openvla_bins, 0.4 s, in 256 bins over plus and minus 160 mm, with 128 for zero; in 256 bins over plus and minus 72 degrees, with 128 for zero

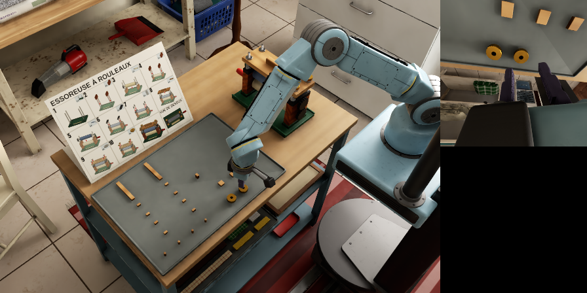R 67 111 1319, 1 63 78, 42 -71 57, 38. Base. Camera 1168, 0 -62 -78

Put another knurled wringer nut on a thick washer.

127 136 136 128 127 127 135 128 128 128
